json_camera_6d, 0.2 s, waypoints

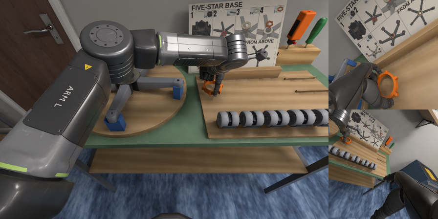R 436 89 117, 7 66 75, 37 -71 60, 96, tips 15 -12 123, 21 106 124, 4 106 125, -13 107 122, -28 104 102. L 198 -98 587, 7 67 74, 9 74 -67, 47, tips 15 -3 124, 15 -87 122, 6 -44 64, -10 -40 58, -21 -40 52. Base. Head 22 39. Camera 430, -7 -66 -75
{"right": {"position": [0.436, 0.089, 0.117], "rotation": [-0.928, -0.232, 0.291, 0.366, -0.714, 0.597], "gripper": 0.096, "thumb": [0.015, -0.012, 0.123], "index": [0.021, 0.106, 0.124], "middle": [0.004, 0.106, 0.125], "ring": [-0.013, 0.107, 0.122], "little": [-0.028, 0.104, 0.102]}, "left": {"position": [0.198, -0.098, 0.587], "rotation": [0.993, -0.115, 0.011, 0.093, 0.736, -0.670], "gripper": 0.047, "thumb": [0.015, -0.003, 0.124], "index": [0.015, -0.087, 0.122], "middle": [0.006, -0.044, 0.064], "ring": [-0.010, -0.040, 0.058], "little": [-0.021, -0.040, 0.052]}, "base": [0.000, 0.000, 0.000], "head": [0.380, 0.676]}

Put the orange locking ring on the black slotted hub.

{"right": {"position": [0.436, 0.089, 0.117], "rotation": [-0.929, -0.232, 0.290, 0.365, -0.710, 0.602], "gripper": 0.096, "thumb": [0.015, -0.012, 0.123], "index": [0.021, 0.106, 0.124], "middle": [0.004, 0.106, 0.125], "ring": [-0.013, 0.107, 0.122], "little": [-0.028, 0.104, 0.102]}, "left": {"position": [0.163, -0.152, 0.531], "rotation": [0.994, -0.110, 0.004, 0.085, 0.743, -0.664], "gripper": 0.034, "thumb": [0.016, -0.026, 0.123], "index": [0.017, -0.066, 0.118], "middle": [0.006, -0.045, 0.063], "ring": [-0.010, -0.041, 0.058], "little": [-0.021, -0.041, 0.051]}, "base": [0.000, 0.000, 0.001], "head": [0.371, 0.672]}
